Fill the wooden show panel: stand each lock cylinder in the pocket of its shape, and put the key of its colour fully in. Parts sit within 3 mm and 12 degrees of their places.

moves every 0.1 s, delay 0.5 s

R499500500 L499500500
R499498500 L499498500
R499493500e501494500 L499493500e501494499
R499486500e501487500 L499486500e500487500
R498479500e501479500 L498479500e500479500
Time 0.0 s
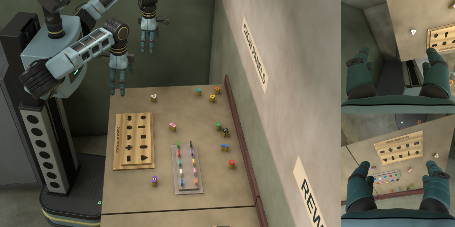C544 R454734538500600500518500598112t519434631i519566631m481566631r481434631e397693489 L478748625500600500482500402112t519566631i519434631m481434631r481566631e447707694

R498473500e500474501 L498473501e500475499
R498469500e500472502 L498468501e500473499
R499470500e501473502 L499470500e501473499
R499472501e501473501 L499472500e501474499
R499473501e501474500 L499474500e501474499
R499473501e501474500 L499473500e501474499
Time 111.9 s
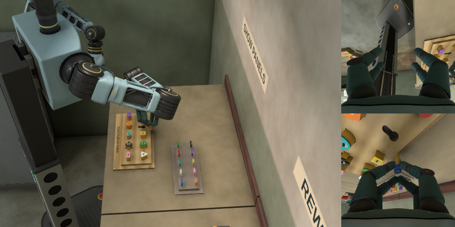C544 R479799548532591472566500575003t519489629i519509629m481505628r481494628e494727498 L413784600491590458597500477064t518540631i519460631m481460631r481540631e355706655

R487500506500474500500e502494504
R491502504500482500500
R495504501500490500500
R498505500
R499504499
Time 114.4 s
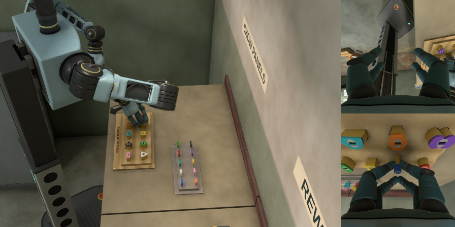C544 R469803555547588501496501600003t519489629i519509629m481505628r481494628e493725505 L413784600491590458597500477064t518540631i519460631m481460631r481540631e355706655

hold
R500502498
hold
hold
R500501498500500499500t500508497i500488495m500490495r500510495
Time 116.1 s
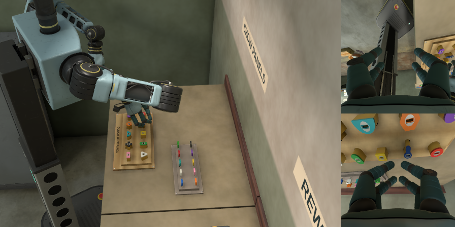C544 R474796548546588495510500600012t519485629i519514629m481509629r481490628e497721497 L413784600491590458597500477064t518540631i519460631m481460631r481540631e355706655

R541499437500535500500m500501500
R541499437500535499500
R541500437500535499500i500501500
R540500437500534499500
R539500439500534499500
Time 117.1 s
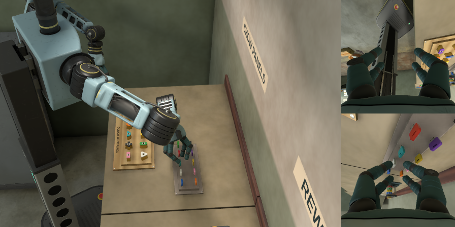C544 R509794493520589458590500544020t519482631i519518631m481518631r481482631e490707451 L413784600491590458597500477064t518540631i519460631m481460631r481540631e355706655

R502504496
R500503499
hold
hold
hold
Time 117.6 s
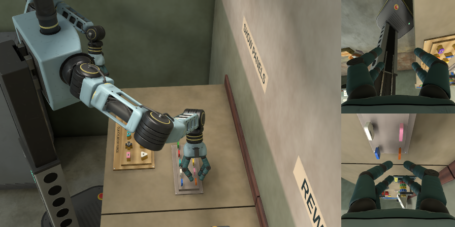C544 R522795473503589454600501507021t519482631i519519631m481518631r481482631e486705444 L413784600491590459597500477064t518540631i519460631m481460631r481540631e355706655

hold
hold
hold
hold
hold
R498499501
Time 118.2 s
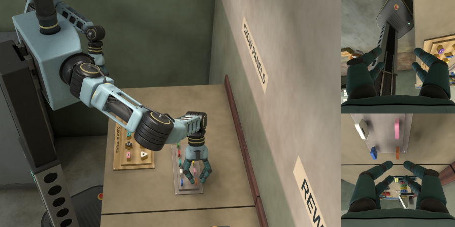C544 R523796472502588453600500505021t519482631i519519631m481518631r481482631e486705445 L413784600490590459597500477064t518540631i519460631m481460631r481540631e355706655

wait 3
R498508501500501500500t500505500i500495500m500496500r500505500
R498517501
R498521501t500505500m500496500r500505500
R498518501t500505500i500495500m500496500r500505500
R499511501t500505500i500495500m500496500r500505500
Rt500505500m500496500r500505500
Rt500505500i500495500m500496500r500505500
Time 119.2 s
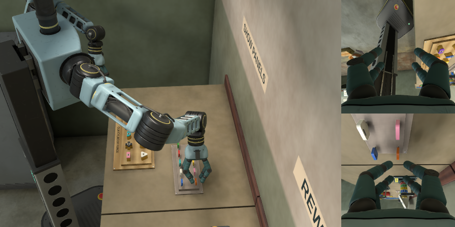C544 R522797473502588453600500505019t519482631i519518631m481518631r481482631e486705445 L413784600491590459597500477064t518540631i519460631m481460631r481540631e355706655

Rt500501500i500500501m500496500r500505500
Rm500496500r500505500
Ri500500499m500496500
R499499499t500502500i500497499r500501500
Rt500513494i500480490m500483491r500517490
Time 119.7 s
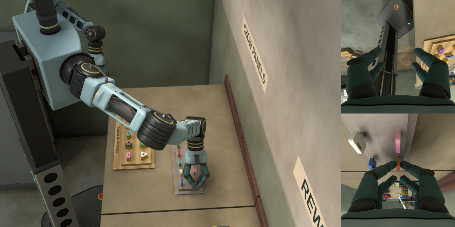C544 R522804473502588453600500504004t519491631i519511631m481512631r481490631e488708448 L413784600491590459597500477064t518540631i519460631m481460631r481540631e355706655

R498495500t500523486i500466478m500469478r500532476
R498490501t500530478i500458465m500461465r500541463
R492480508t500528480r500539465
R482470519m500462467
R469468533
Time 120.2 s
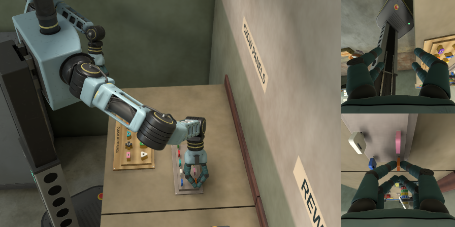C544 R522804473502588453600500504004t519491632i519511631m481508631r481494632e488708448 L413784600490590459597500477064t518540631i519460631m481460631r481540631e355706655

R458473545
R451483554e515505523
R448492558e520510535
R447497559
R446500559
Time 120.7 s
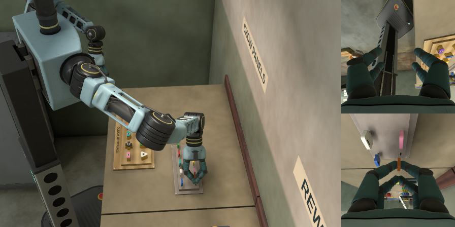C544 R520798476502589454600500505000t519494630i519509631m481505630r481496630e487706446 L413784600490590459597500477064t518540631i519460631m481460631r481540631e355706655

R445500558
R445500558
R445500559
R445500559
R445500559e498520569
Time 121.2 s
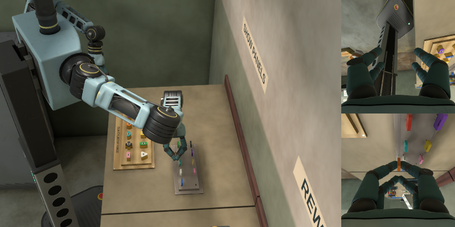C544 R501791498503588453600499505000t519494630i519509631m481505630r481496630e492708455 L413784600490590459597500477064t518540631i519460631m481460631r481540631e355706655

R446499559e494512574
R448499557e490503575
R451499554e485499571
R459501544e483501556
R471503530
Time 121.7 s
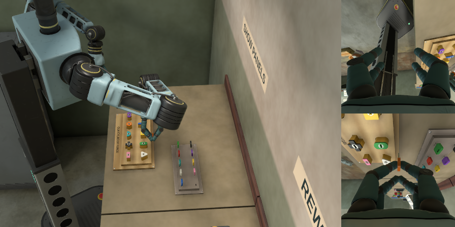C544 R479791523503588453600500505000t519494630i519509631m481505630r481496630e498718479 L413784600490591459597500477064t518540631i519460631m481460631r481540631e355706655

R484505515
R493505505
R498505501
hold
R500501499
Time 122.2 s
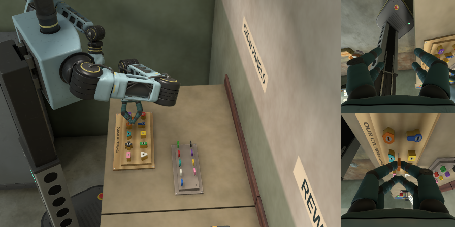C544 R458791547502588453600500505000t519494630i519509631m481505630r481496630e493721510 L413784600490590458597500477064t518540631i519460631m481460631r481540631e355706655

hold
hold
hold
hold
hold
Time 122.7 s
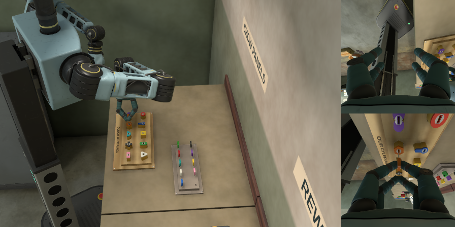C544 R454793551502588453600500504000t519494630i519509631m481505630r481496630e491723515 L413784600491590458597500477064t518540631i519460631m481460631r481540631e355706655

hold
hold
R500500498
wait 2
R500501498501497500500
R500503498502493500500
R500504499502492500500t499526482i500458465
R500505499501494500500
R500506499
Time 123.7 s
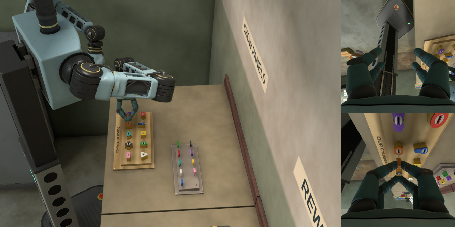C544 R454793551502588453600500504000t519494630i519509631m481505630r481496630e491723514 L413784600491590458597500477064t518540631i519460631m481460631r481540631e355706655

R500506498
R500506499
R499506499
R499506499
R499506498
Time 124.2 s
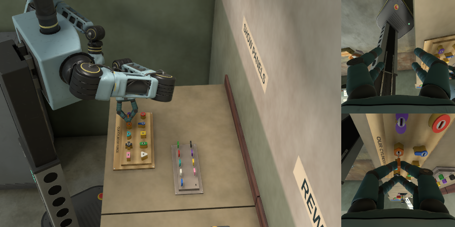C544 R454794551506589455599500512000t518494630i519509631m481505630r481496630e491723515 L413784600491590458597500477064t518540631i519460631m481460631r481540631e355706655

R500506498
R500506498
R500506499
R499506499
R499507499
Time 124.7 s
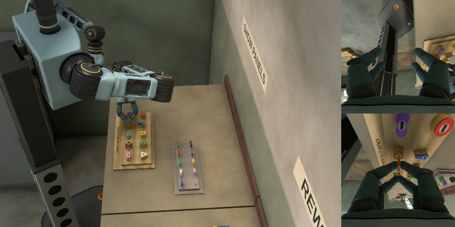C544 R454797551506589455599500513000t518494630i519509631m481505630r481496630e490724515 L413784600491590458597500477064t518540631i519460631m481460631r481540631e355706655

R500507498
R500505498
R500505498
hold
hold
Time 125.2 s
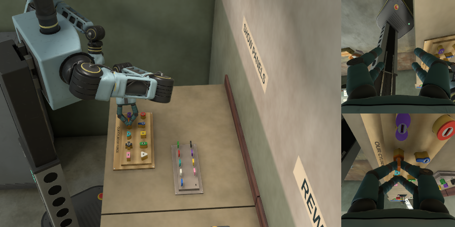C544 R454800551506589455599500513000t518494630i519509631m481505630r481496630e489725515 L413784600491590458597500477064t518540631i519460631m481460631r481540631e355706655

R500503498t501520488i500466476m500470478r500532476
R500501498t500507497i500487494m500488494r500512494
Rt500499500i500501500m500501500r500499500
R500500498t500497500i500503500m500503500r500497500
R500495498t500495500i500505500m500505500r500495500
R501488497t500489500i500510500m500509500r500489500
R508479494t500489501i500510500m500509501r500489500
R518475488500501500500t500493501i500505500
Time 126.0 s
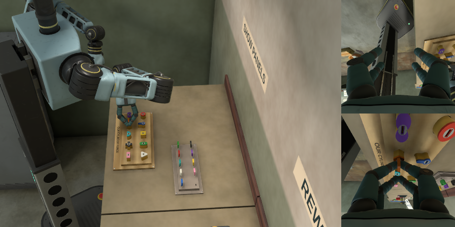C544 R454800551506589455599500513000t518494630i519509631m481506630r481496630e489725515 L413784600491590458597500477064t518540631i519460631m481460631r481540631e355706655

R534479479t500498501i500501500
R548487472499502500500m500502500
R558494466499503500500i500499500m500502500
R562498463499503500500
R564499462499503500500
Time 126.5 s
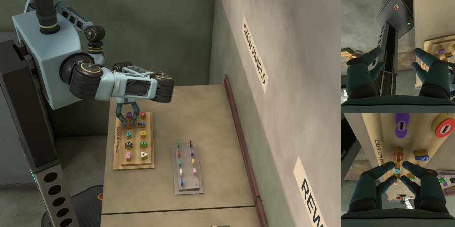C544 R455797551506589455599500513018t518483630i519518631m481514631r481486631e491723514 L413784600491590458597500477064t518540631i519460631m481460631r481540631e355706655

R564499462499503499500
R563500462499503499500
R561501463499503499500
R552506468
R541511475499502500500
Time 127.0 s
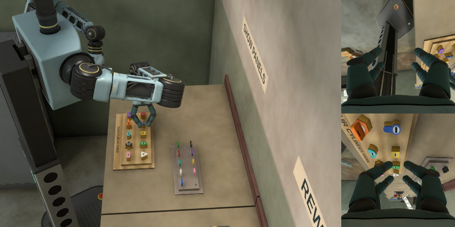C544 R474792540504589455600501509022t518481631i519519631m481518631r481482631e499716498 L413784600491590458597500477064t518540631i519460631m481460631r481540631e355706655

R525513485
R512511493
R503507497
hold
hold
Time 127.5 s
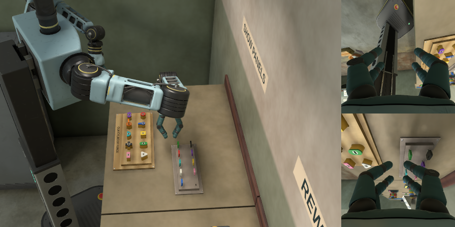C544 R500792524502589454600501505021t518481631i519519631m481519631r481482631e500710481 L413784600491590458597500477064t518540631i519460631m481460631r481540631e355706655

hold
hold
hold
hold
hold
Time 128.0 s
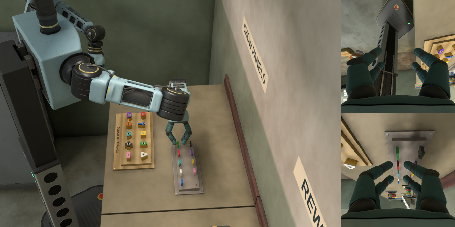C544 R507796520501588453600501504021t518481631i519519631m481519631r481482631e500711479 L413784600491590458597500477064t518540631i519460631m481460631r481540631e355706655

hold
R499499500
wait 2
R498509500500499499500t500505500i500496500m500495500r500504500
R497517500
R498520500t500505500i500496500m500495500r500504500
R499517500t500505500i500496500m500495500r500504500
R499511500t500505500i500496500m500495500r500504500
R499505499t500505500i500496500m500495500r500504500
Rt500505500i500496500m500495500r500504500
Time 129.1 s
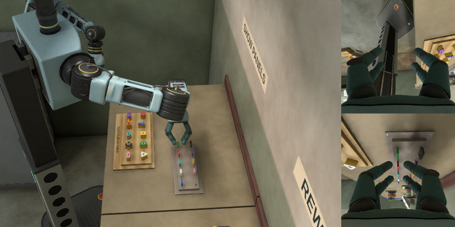C544 R507797520502588453600500504020t518482631i519518631m481518631r481482631e500711479 L413784600491590458597500477064t518540631i519460631m481460631r481540631e355706655

Rt500505500i500496500m500495500r500504500
R499500499t500501500i500501500m500495500r500504500
Rr500504500
Rr500504500
R500499499t500513494i500481492m500483491r500516492
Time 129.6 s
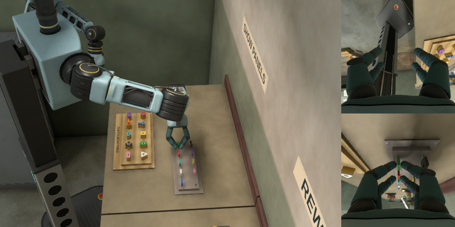C544 R507803521502588453600500505006t518490631i519512631m481511631r481488631e499714482 L413784600491590458597500477064t518540631i519460631m481460631r481540631e355706655

R499496499t501524486i500465479m500468477r500531478
R498490499t501530478i500457466m500459463r500539465
R489481500t500529479m500461464
R474470501r500538467
R455467501t500528481m500461465
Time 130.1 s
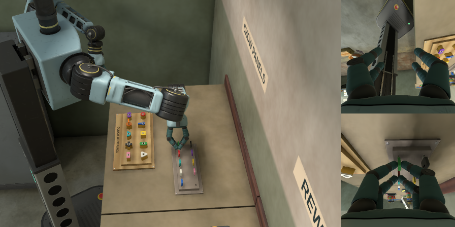C544 R506804521502588453600500505004t518492631i519513631m481506632r481492631e499714482 L413784600491590458597500477064t518540631i519460631m481460631r481540631e355706655

R438473501r500537467
R430483501
R428492501
R440498501
R457502500
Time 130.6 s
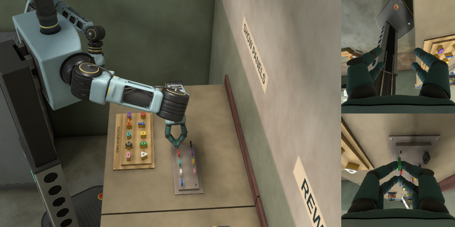C544 R503798521503588453600500505000t518495630i519510630m481504630r481495630e500712480 L413784600490590458597500477064t518540631i519460631m481460631r481540631e355706655

R476505500
R489506499
R495505499
hold
R499501499
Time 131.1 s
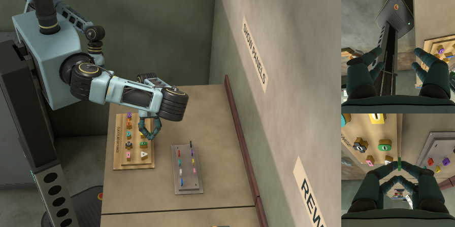C544 R477791522503588453600499505000t519495630i519510630m481504630r481495630e500713481 L413784600491590458597500477064t518540631i519460631m481460631r481540631e355706655

hold
hold
hold
hold
hold
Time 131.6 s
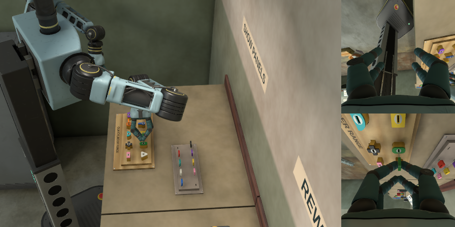C544 R470793522503588453600500505000t519495630i519510630m481504630r481495630e499716484 L413784600491590458597500477064t518540631i519460631m481460631r481540631e355706655

R499501499499499499500
R499502499498498498500
R498504500498497497500
R499505500499498498500
R499506499
R499506498
R499506498
R499506499
R500506499
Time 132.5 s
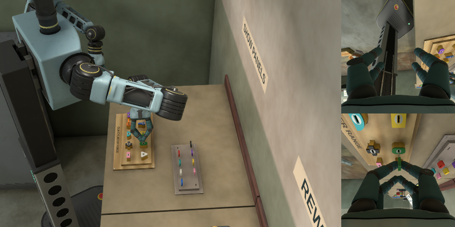C544 R470793522505587452600498506000t519495630i519510630m481504630r481495630e499716485 L413784600491590458597500477064t518540631i519460631m481460631r481540631e355706655

R500506500
R500506499
R499507499t499527481i501459465
R499507499i501458465
R499506499i501459466
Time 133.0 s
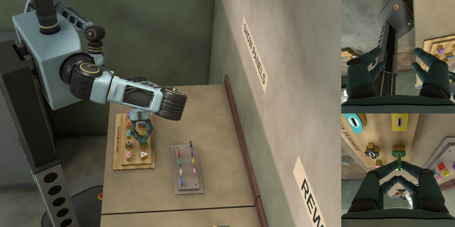C544 R470796522506587451600497507000t519495630i519510630m481504630r481495630e499718486 L413784600491590458597500477064t518540631i519460631m481460631r481540631e355706655

R500506499
R500506499
R499505499
hold
hold
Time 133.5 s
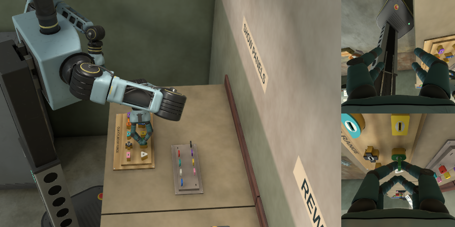C544 R470799522506587451600497507000t518495630i519510630m481504630r481495630e498719487 L413784600491590458597500477064t518540631i519460631m481460631r481540631e355706655

R500504498
hold
hold
R500503498t501515492i501476486m500477485r500522486
R500502498t500499500i500499500m500501500r500501500
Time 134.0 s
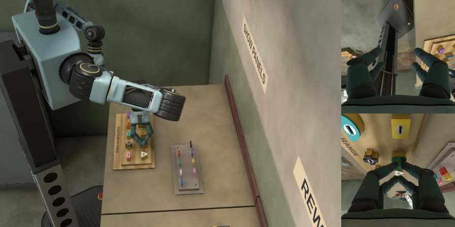C544 R470800523506587452600497507000t517495630i519510630m481504630r481495630e498720487 L413784600491590458597500477064t518540631i519460631m481460631r481540631e355706655

R500501498t500498500i500502500m500502500r500498500
R500499498t500496500i500504500m500504500r500496500
R500493498t500489500i500510500m500511500r500490500
R502486497t501487500i500512500m500511500r500490500
R511478493t501491501i500507501
R524475487i500500501
R543480478500501501500t500500501
R558489470i500497500m500501500r500499501
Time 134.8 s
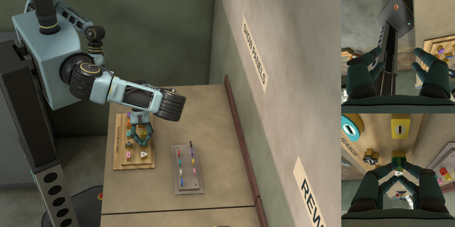C544 R470800522506587452600497507004t517492630i519512631m481507631r481492630e498720487 L413784600491590458597500477064t518540631i519460631m481460631r481540631e355706655

R568496465501501501500
R572499464501501501500
R573500463
R571501464
R563505468500500500500
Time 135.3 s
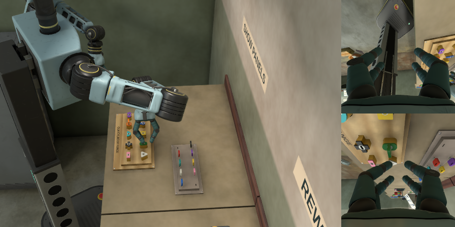C544 R477792519506587452600498507023t518481631i519520631m481518631r481483631e499713480 L413784600491590458597500477064t518540631i519460631m481460631r481540631e355706655

R551510474
R533512483
R517512491501500499500
R505508497
hold
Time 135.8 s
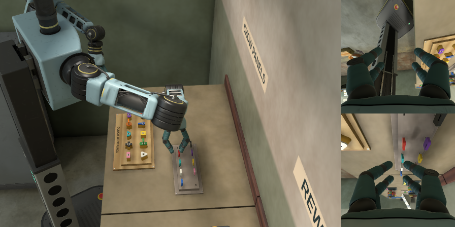C544 R507792504502588453600500505021t518481631i519519631m481518631r481482631e497706463 L413784600491590458597500477064t518540631i519460631m481460631r481540631e355706655

R499501500
hold
hold
hold
hold
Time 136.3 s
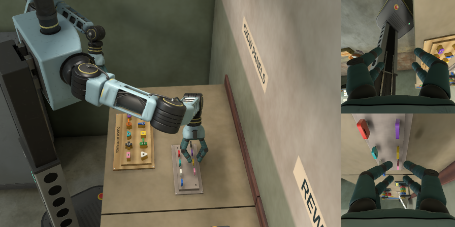C544 R521796497502588453600500505021t518481631i519519631m481518631r481482631e496707462 L413784600491590459597500477064t518540631i519460631m481460631r481540631e355706655

R498508500t500506500i500495500m500495500r500506500
R497516500500501500500
R497520500t500506500i500495500m500495500r500506500
R498518500t500506500i500495500m500495500r500506500e503506511
R499512500t500506500i500495500m500495500r500506500
R499505500500500500500t500506500i500495500m500495500r500506500
Rt500505500i500495500m500495500r500506500
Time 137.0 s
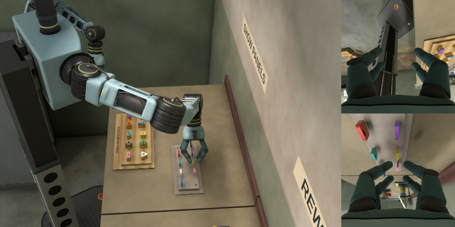C544 R521797497502588453600500505019t518482631i519518631m481518631r481483632e496707462 L413784600491590459597500477064t518540631i519460631m481460631r481540631e355706655

Rt500501500i500499500m500495500
Rt500503499i500497499m500498500r500502499
Rt500514492i500479489m500482490r500518489
R499497500t500525485i500464476m500468477r500533475
R498490501t500530478i500457464m500460465r500540464
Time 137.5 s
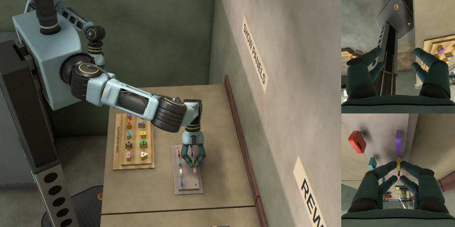C544 R521804497502588453600500504003t518492632i519511631m481510631r481492632e497709466 L413784600491590458597500477064t518540631i519460631m481460631r481540631e355706655

R490479506
R478469515t501528480
R462467527m500462467
R449474538
R440484545
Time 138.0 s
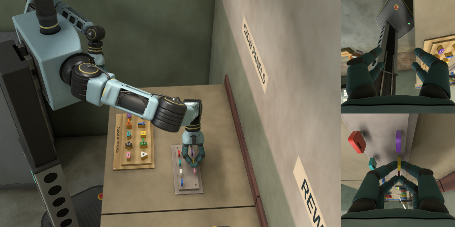C544 R521803497502588453600500504000t518494631i519510631m481506630r481496630e497709466 L413784600490590458597500477064t518540631i519460631m481460631r481540631e355706655

R436492548
R435497548
R434499548500500501500
R435500547
R438500545
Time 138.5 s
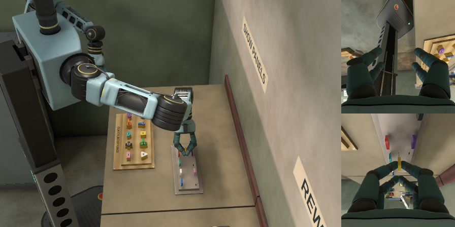C544 R511793505502588453600500504000t519495630i519510631m481506630r481496630e498706465 L413784599490591459597500477064t518540631i519460631m481460631r481540631e355706655

R448501537
R463503526
R479504514
R490506506
R496505501
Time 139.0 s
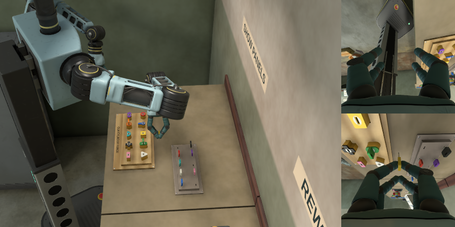C544 R484791526502588453600500505000t519495630i519510631m481506630r481496630e500712484 L413784600490590459597500477064t518540631i519460631m481460631r481540631e355706655

R499503499
Rt500527482i500457464
hold
hold
hold
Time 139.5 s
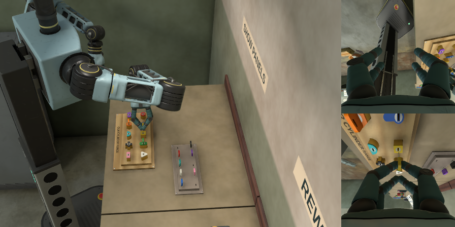C544 R470792537502588453600500504000t519495630i519510631m481506630r481496630e498718497 L413784600491590458597500477064t518540631i519460631m481460631r481540631e355706655

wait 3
R499500499500499499500
R499502498500499498500
R498504498500498496500
R498505498i501457463
R499506498
R500507498
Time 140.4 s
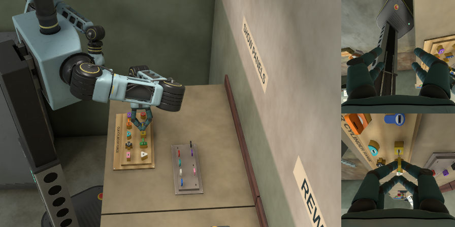C544 R469793537502588453600500504000t519495630i519510631m481506630r481496630e498718497 L413784600491590458597500477064t518540631i519460631m481460631r481540631e355706655

R500507498
R499506499
R499506499
R499506499
R500506499
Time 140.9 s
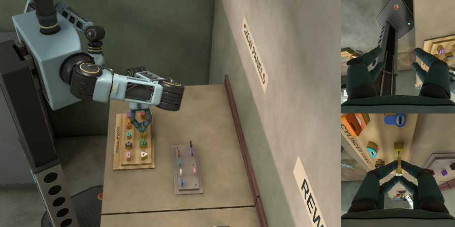C544 R469795537506588453600497506000t519495630i519510631m481506630r481496630e497719499 L413784600491590458597500477064t518540631i519460631m481460631r481540631e355706655

R500506499
R500506498
R499506498
R499506498
R499507499
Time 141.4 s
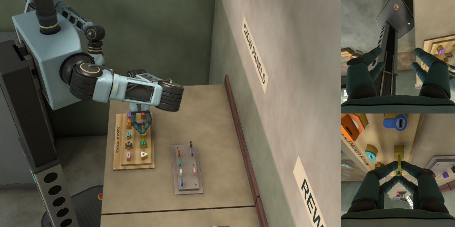C544 R469798537506588453600497506000t519495630i519510631m481506630r481496630e497720499 L413784600491590458597500477064t518540631i519460631m481460631r481540631e355706655

R500506499
R500506498
hold
Rt500528480i500458465
hold
